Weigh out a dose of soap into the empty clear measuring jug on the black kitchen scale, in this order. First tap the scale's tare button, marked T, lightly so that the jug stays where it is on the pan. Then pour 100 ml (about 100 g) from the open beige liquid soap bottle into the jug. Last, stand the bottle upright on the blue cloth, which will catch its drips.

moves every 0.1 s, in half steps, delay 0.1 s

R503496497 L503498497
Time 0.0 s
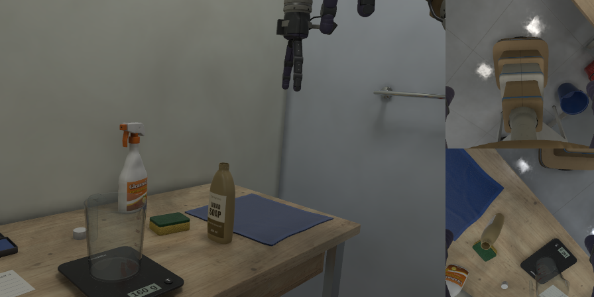C510 R537496468500600500501500400126t500426646i500574647e586412488 L533475367500600500499500600126t500575646i500426647e573403322

R501498499
R497506503498506504500
R491516508492516509500
R485528516486526515500e521530535
R476542521479536521500e529544544
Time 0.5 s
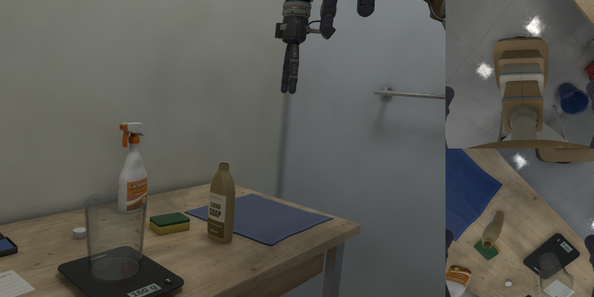C510 R534499470494600495491495401126t500426646i500574647e589416492 L533475367500600500499500600126t500575646i500426647e573403322

R468554521474546525500e537560553
R464566516467558529500e541578558
R461572511460568530500e546594558
R459576499452576530500e551612554
R457580488442584528500e551630545
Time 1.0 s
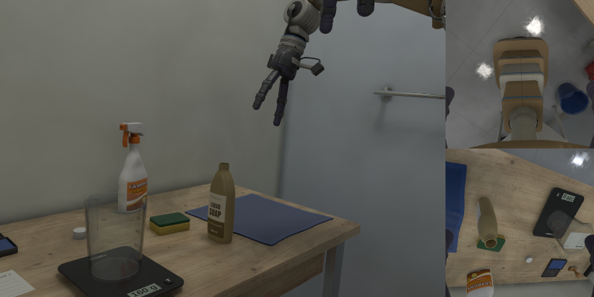C510 R524517473464590476448459425126t500426646i500574647e599436506 L533475367500600500499500600126t500575646i500426647e573403322

R460580477435588523500e549642531
R465574464431590519500e547642514
R470570452427590514500e540646499
R475564442424588509500e532644485
R484556437426580502500e523632472
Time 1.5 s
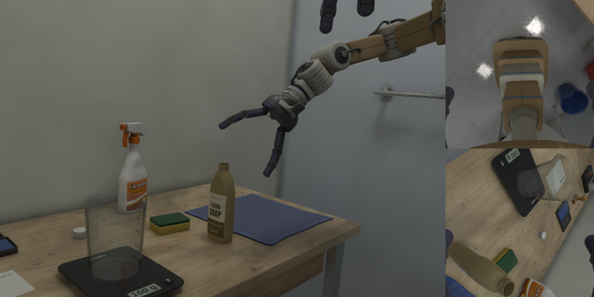C510 R514536464430565471429431514126t500426646i500574647e610472509 L533475367500600500499500600126t500575646i500426647e572403322

R491550433428574497500e516618464
R497540433437564495500e509600459
R502532439445552493500e507584459
R504522448456540493500e503564465
R505516461468528494500e500546473
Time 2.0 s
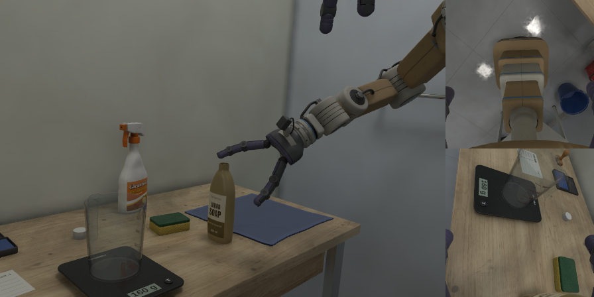C510 R512546449420556479452460578126t500426646i500574647e612496500 L533475367500600500499500600126t500575646i500426647e572403322

R504508475482516498500e499526484
Re499510493
hold
R501496499500500500500
hold
R500498497
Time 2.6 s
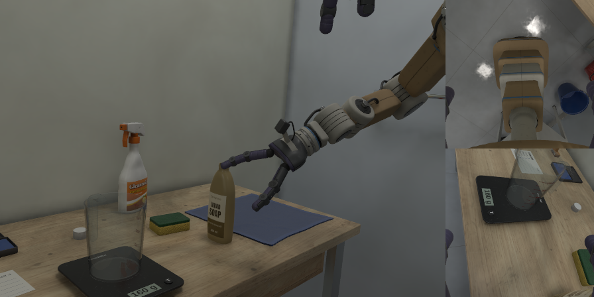C510 R512548446419555480457467584126t500426646i500574647e612499497 L533475367500600500499500600126t500575646i500426647e573403322

R493506495500504500500
R482516495500510500500
R458534492500522500500
R438552488500530497500
R429562483500536497500
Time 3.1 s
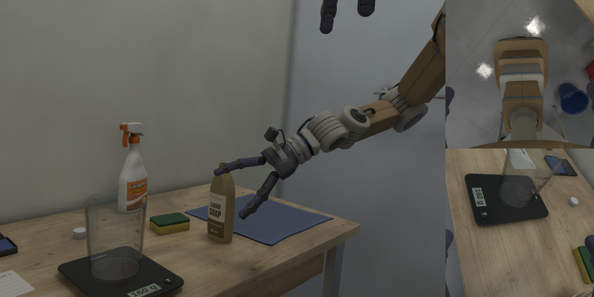C510 R504555445417556491469468589126t500426646i500574647e608511487 L533475367500600500499500600126t500575646i500426647e573403322

R425566482500538497500
R427566482500538497500
R433562485500534497500e425530398
R448552490501524499500
R462544496501514501500
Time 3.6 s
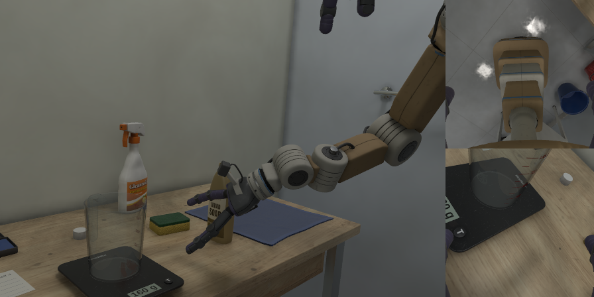C510 R485572442420558515495469595126t500426646i500574647e592523461 L533475367500600500499500600126t500575646i500426647e573403323

R474538501
R480534502500502500500
R486524502
R493512501
R499504501
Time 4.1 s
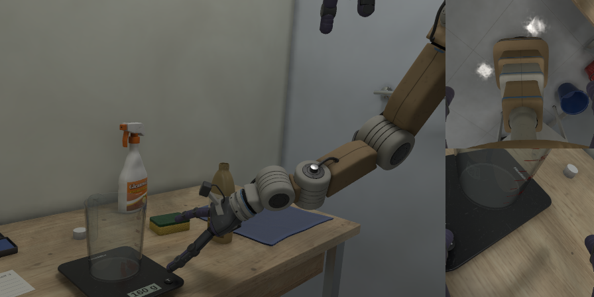C510 R480580443420557517498469595126t500426646i500574647e587523454 L533475367500600500499500600126t500575646i500426647e573403323

hold
hold
R503496497
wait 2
R503494497
R504492496
hold
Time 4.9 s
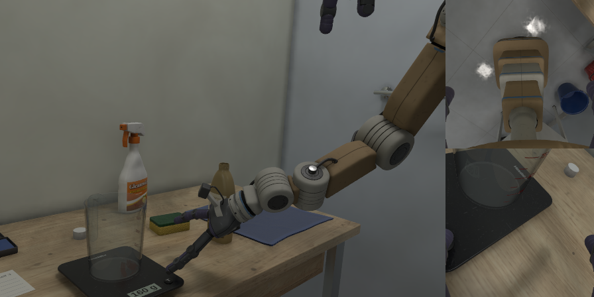C510 R480580443420557517498469595126t500426646i500574647e587523454 L533475367500600500499500600126t500575646i500426647e573403323

hold
hold
R501498499
R501502499
R501504499
R503504497
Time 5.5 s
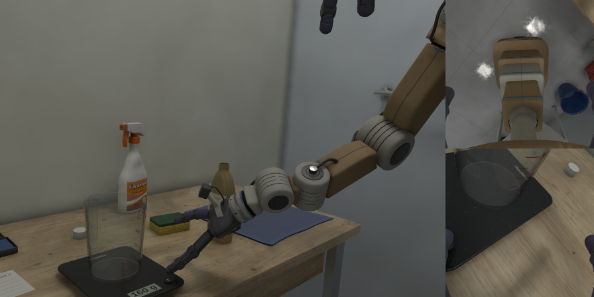C510 R480581443420557517498469595126t500426646i500574647e587523454 L533475367500600500499500600126t500575646i500426647e573403323

R503504497
R503504497
R501504499
R501504499
R501504499
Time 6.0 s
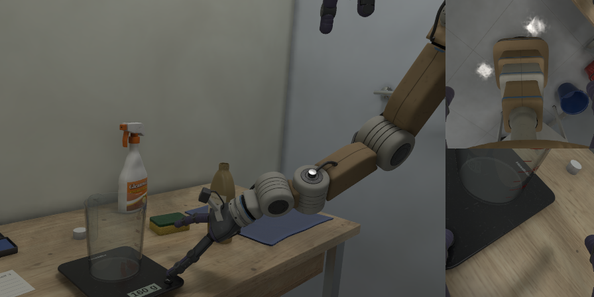C510 R480583443420557517498469595126t500426646i500574647e586523452 L533475367500600500499500600126t500575646i500426647e573403323

R501504499
R501504499
R503504497
R503506497
R501496499
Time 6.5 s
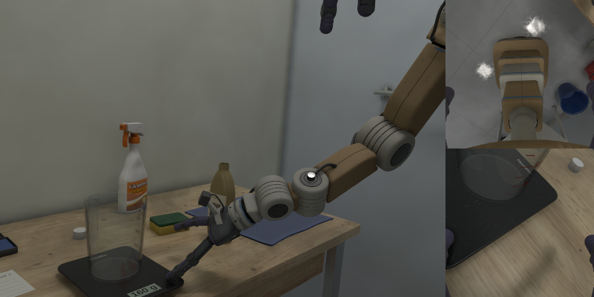C510 R480584443420557516498470595126t500426646i500574647e586523452 L533475367500600500499500600126t500575646i500426647e573403323

hold
hold
hold
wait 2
R504486499
R504472499
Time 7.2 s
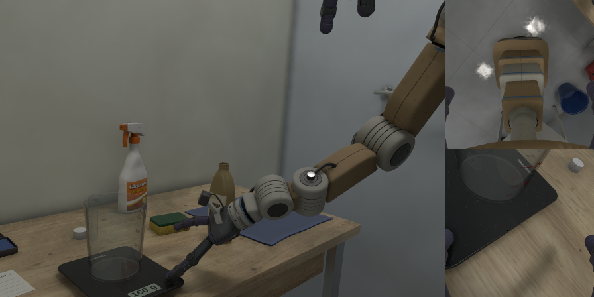C510 R480584443420557516498469595126t500426646i500574647e586523452 L533475367500600500499500600126t500575646i500426647e573403323

R503462500
R501458499
R502470496
hold
hold
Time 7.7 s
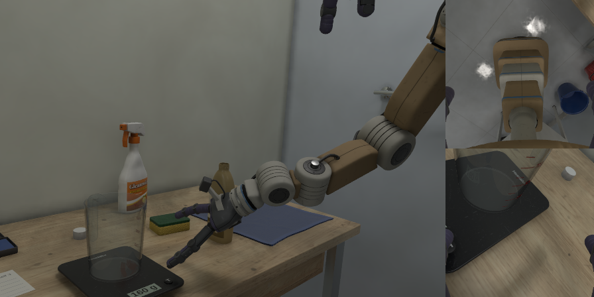C510 R480577443420558517498469595126t500426646i500574647e588523455 L533475367500600500499500600126t500575646i500426647e573403323

R501496499
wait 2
R508488500501502501500
R518482502500504503500
R541478509498512510500
R564480518496518517500
